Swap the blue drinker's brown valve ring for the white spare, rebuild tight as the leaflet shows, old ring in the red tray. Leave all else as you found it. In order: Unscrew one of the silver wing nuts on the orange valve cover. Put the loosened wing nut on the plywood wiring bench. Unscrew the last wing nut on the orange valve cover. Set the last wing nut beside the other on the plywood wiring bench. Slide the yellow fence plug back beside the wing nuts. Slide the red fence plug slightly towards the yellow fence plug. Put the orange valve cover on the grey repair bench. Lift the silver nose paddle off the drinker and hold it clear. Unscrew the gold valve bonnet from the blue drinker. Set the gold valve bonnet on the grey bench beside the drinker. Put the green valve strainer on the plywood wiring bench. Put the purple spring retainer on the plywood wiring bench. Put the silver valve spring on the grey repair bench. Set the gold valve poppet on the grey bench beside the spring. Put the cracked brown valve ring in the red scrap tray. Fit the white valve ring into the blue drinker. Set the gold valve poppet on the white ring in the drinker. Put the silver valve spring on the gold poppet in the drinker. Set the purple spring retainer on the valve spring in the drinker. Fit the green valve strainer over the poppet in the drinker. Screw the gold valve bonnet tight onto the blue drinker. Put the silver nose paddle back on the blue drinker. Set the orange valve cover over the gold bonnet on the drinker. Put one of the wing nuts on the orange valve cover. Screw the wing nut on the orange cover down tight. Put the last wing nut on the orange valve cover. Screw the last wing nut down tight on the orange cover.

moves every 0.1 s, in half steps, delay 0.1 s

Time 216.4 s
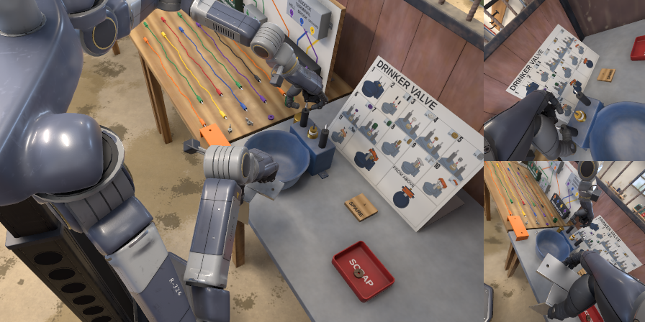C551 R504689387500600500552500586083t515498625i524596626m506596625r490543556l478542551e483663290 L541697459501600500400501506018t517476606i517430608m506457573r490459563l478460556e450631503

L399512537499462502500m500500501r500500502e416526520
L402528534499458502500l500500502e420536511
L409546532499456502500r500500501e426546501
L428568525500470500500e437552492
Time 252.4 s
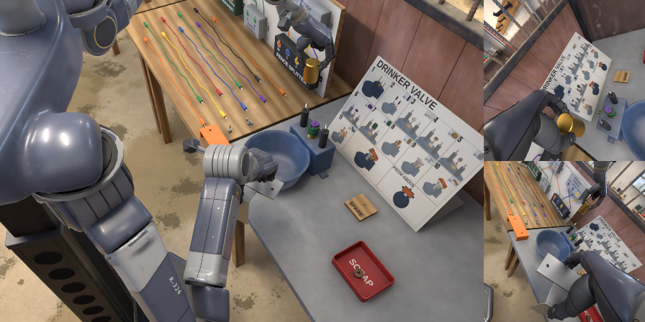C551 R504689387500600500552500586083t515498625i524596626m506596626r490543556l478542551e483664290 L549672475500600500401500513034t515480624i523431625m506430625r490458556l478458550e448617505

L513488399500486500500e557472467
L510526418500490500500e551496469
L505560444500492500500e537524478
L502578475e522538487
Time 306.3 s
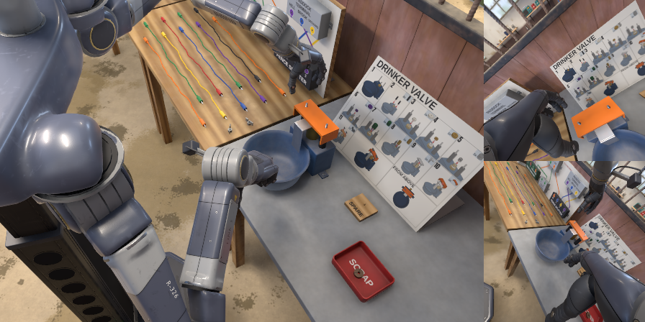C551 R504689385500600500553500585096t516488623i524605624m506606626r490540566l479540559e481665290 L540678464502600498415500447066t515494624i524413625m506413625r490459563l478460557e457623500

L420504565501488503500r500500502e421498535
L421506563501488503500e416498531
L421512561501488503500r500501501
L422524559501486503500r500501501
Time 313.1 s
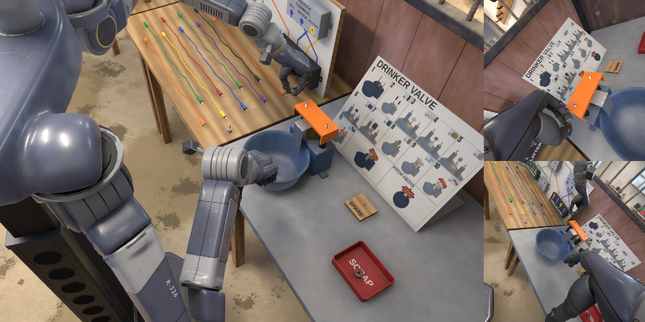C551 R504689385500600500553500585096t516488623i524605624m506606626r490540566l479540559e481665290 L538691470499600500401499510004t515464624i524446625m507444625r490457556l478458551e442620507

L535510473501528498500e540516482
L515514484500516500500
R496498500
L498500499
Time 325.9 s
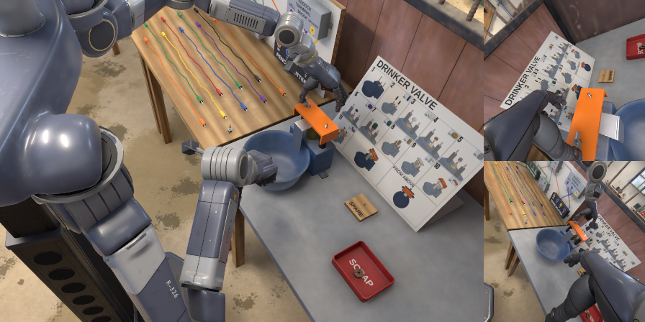C551 R504689385500600500553500585096t516488623i524605624m506606626r490540566l479540559e482665290 L556696463500600500404500528088t516507623i524403626m506403626r490460566l479461559e460628498

L515498506t495496501
L516498502t496495501
L516498498t497494501e518496488
L516498493t498493501e519498486
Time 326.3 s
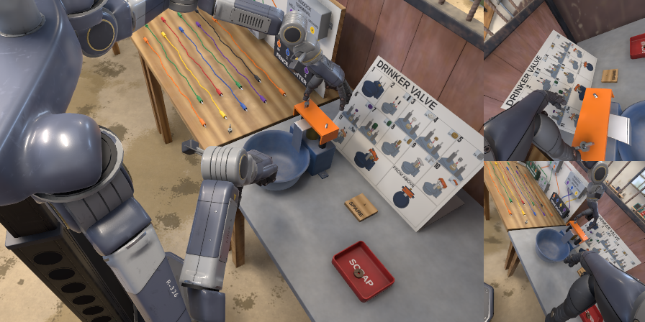C551 R504689386500600500553500585096t516488623i524605624m506606626r490540566l479540559e482665290 L559697465500600500404500528089t512507624i524403626m506403626r490460566l479461559e462629497

L513498490t500493501e516502487
L508500486t502494501
L505498483t504495501
L501498481t505496501
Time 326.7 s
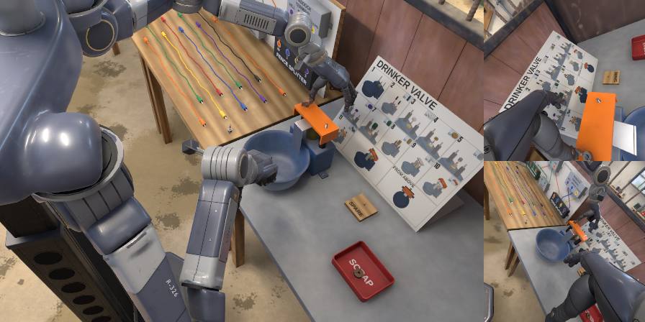C551 R504689386500600500553500585096t516488623i524605624m506606626r490540566l479540559e481665290 L562697463500600500404500529085t510503624i524403626m506403626r490460566l479461559e465628495

L497498481t505497501
L495498481t506497501
L490500483t506498501
L487500484t506499501
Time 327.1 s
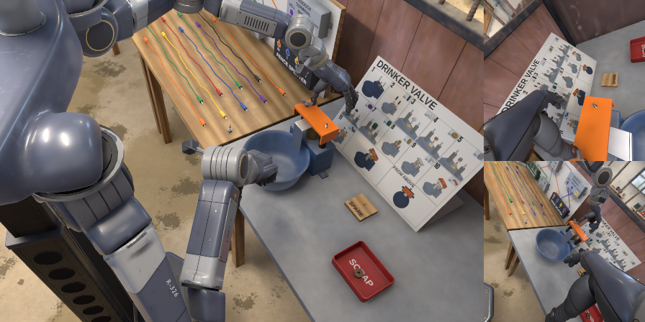C551 R504689386500600500553500585096t516488623i524605624m506606626r490540566l479540559e481665290 L562696460500600500404500529082t512501625i524403626m506403626r490460566l479461559e466628494

L484498487t506500500
L481498488t506502500
L479500494t507504500
L479500498t506506499
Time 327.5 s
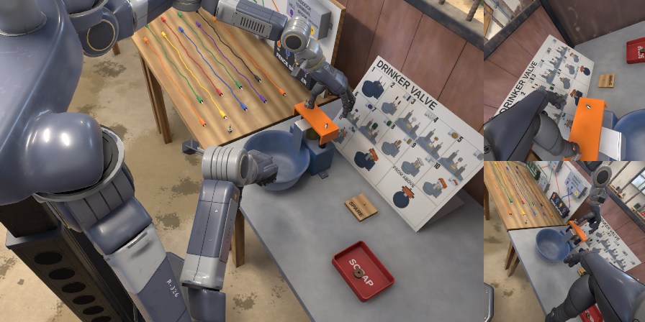C551 R504689386500600500553500585096t516488623i524605624m506606626r490540566l479540559e481665290 L559696457500600500404500529079t515498625i524403626m506403626r490460566l479461559e464627495

L481498503t504506499
L482498508t502507499
L485500511t500507499e493496506
L488500514t498508499
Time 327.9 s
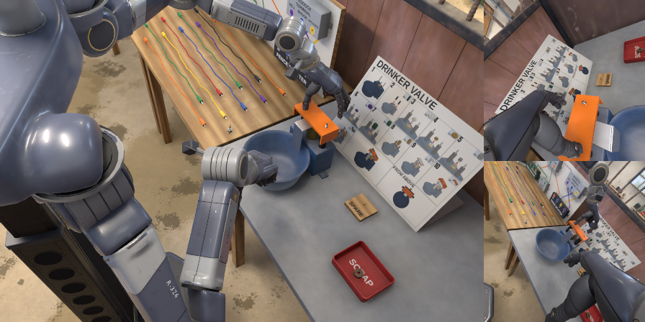C551 R504689385500600500553500585096t516488623i524605624m506606626r490540566l479540559e481665290 L556697458500600500404500529082t520500625i524403626m506403626r490460566l479461559e462627497

L491498516t497507499
L495498517t495506498
L500498517t495505498
L503498519t494504499
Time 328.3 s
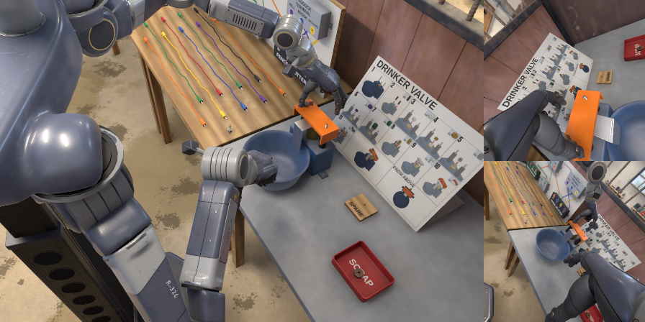C551 R504689385500600500553500585096t516488623i524605624m506606626r490540566l479540559e481665290 L555697461500600500404500528086t520505624i524403626m506403626r490460566l479461559e460627498

L509498516t493503499
L509498515t492501500
L513498512t492498500
L517498507t493496500
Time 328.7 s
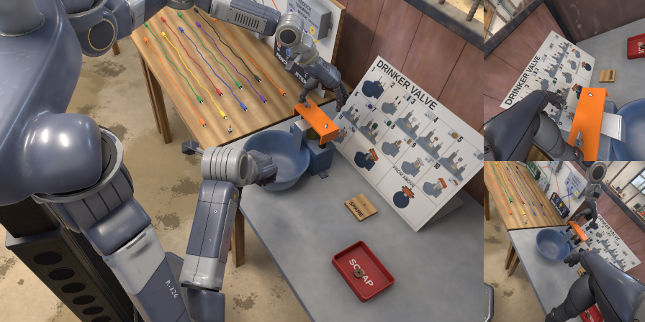C551 R504689385500600500553500585096t516488623i524605624m506606626r490540566l479540559e481665290 L557697464500600500404500528091t516509623i524403626m506403626r490460566l479461559e460628498

L517500500t495495500
L516498498t497494501
L514498493t498493501
L513498490t500493501
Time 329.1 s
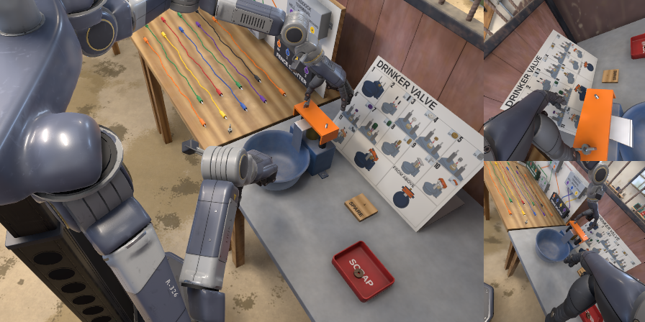C551 R504689386500600500553500585096t516488623i524605624m506606626r490540566l479540559e481665290 L560697465500600500404500528089t511507623i524403626m506403626r490460566l479461559e463629496

L508498486t501493501
L506498485t503494501
L503498488t504495501
hold
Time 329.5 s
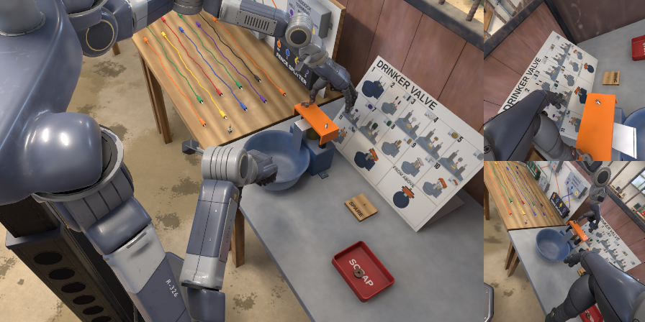C551 R504689386500600500553500585096t516488623i524605624m506606626r490540566l479540559e481665290 L563697463500600500404500529085t511503624i524403626m506403626r490460566l479461559e465629494

Lt505497501
hold
Lt505498501
L498498495t505499501
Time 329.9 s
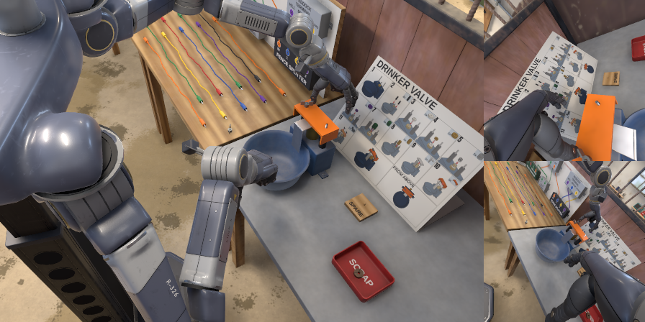C551 R504689386500600500553500585096t516488623i524605624m506606626r490540566l479540559e481665290 L563697462500600500404500529083t513501624i524403626m506403626r490460566l479461559e465629494

L496498488t505499501e506494496
L494500483e508488497
L492500482t504500501e505492498
L490498483t504500500
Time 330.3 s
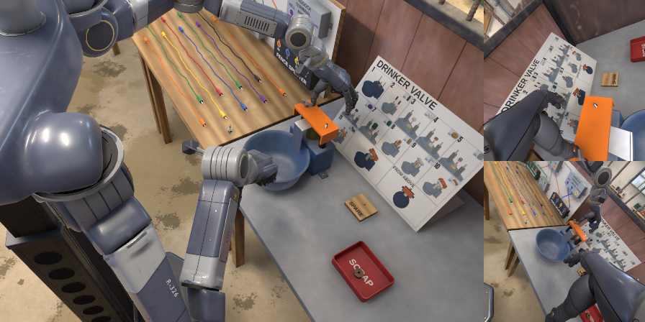C551 R504689386500600500553500585096t516488623i524605624m506606626r490540566l479540559e481665290 L562697460500600500404500529083t514501625i524403626m506403626r490460566l479461559e466628494

L486498486t505501500
L482500491
L479500494t505503499
L479498498t504504499
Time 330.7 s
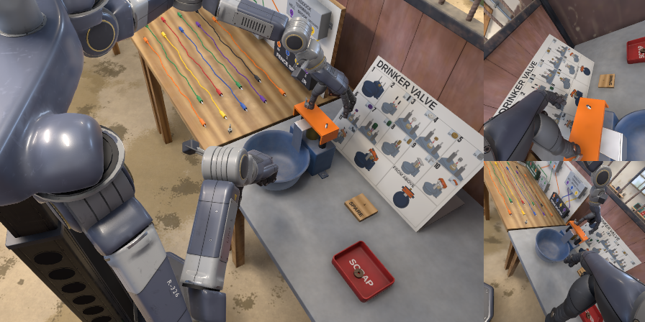C551 R504689385500600500553500585096t516488623i524605624m506606626r490540566l479540559e482665290 L560697458500600500404500529081t516499625i524403626m506403626r490460566l479461559e465627495

L480498501t502506499
L481498505
L483500510t500507499
L487500512t499508499
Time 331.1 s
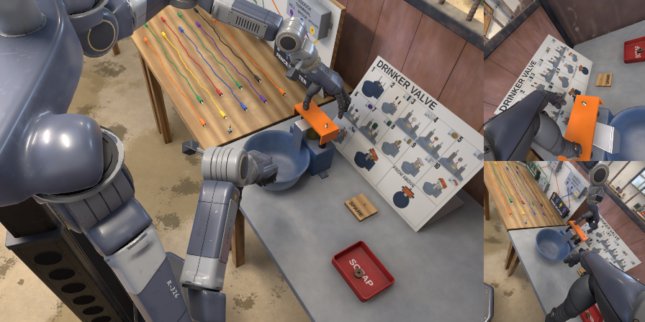C551 R504689385500600500553500585096t516488623i524605624m506606626r490540566l479540559e482665290 L556697458500600500404500529082t519500625i524403626m506403626r490460566l479461559e462626497

L490500515
L493498519t497507498
L497498518t496505498
L501498518t495504499
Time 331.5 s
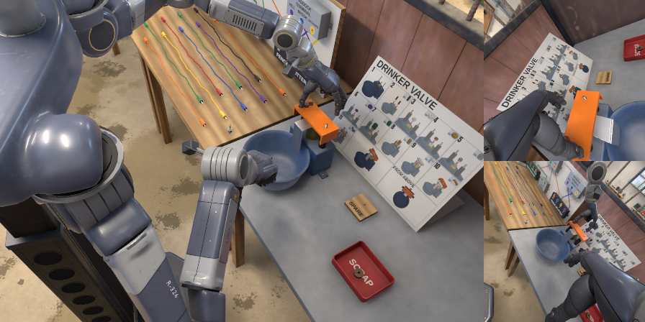C551 R504689385500600500553500585096t516488623i524605624m506606626r490540566l479540559e482665290 L555697461500600500404500528086t520505624i524403626m506403626r490460566l479461559e460627498

L506498517t494502499
L509498516t493501499
L508498512t493499499
L510498508t493498500
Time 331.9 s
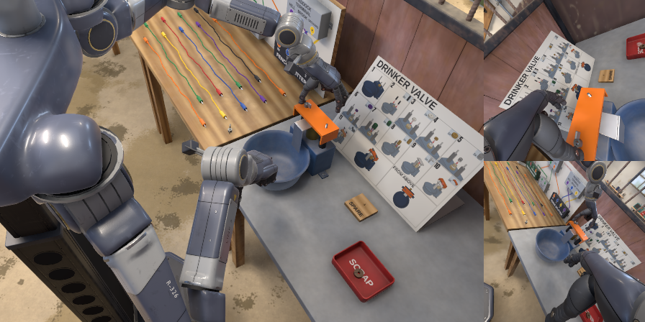C551 R504689385500600500553500585096t516488623i524605624m506606626r490540566l479540559e482665290 L556697464500600500404500528090t518508623i524403626m506403626r490460566l479461559e460628498

L509498506t494497501
L509498504t494496501
L510498502t495494501
L508498501t497493501
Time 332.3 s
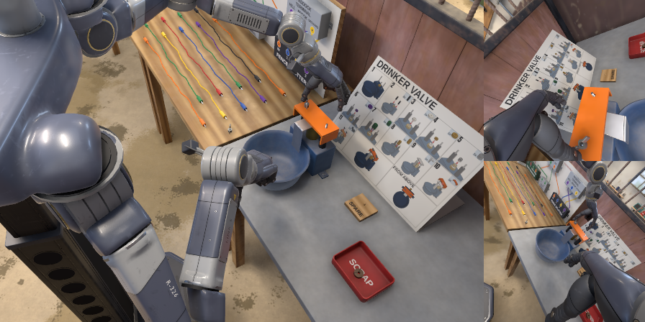C551 R504689385500600500553500585096t516488623i524605624m506606626r490540566l479540559e482665290 L558697465500600500404500528090t513508623i524403626m506403626r490460566l479461559e461628497

L508498501t498493501
L507498499t499493501
L508496497t500493501
L509496495t500493501e512494492
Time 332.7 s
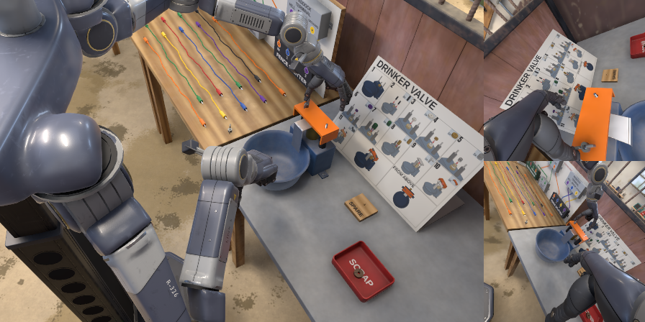C551 R504689386500600500553500585096t516488623i524605624m506606626r490540566l479540559e482665290 L559697465500600500404500528087t512506624i524403626m506403626r490460566l479461559e462629496

L507498494t501493501
L507496494t501493501
L507496492t502493501
L508496490
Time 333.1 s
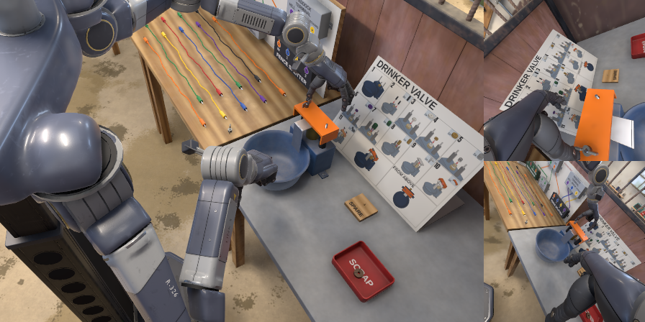C551 R504689386500600500553500585096t516488623i524605624m506606626r490540566l479540559e481665290 L561697465500600500404500529086t512504624i524403626m506403626r490460566l479461559e463628495

L507498488t503492502
L506496490
L504496491t504491502
hold
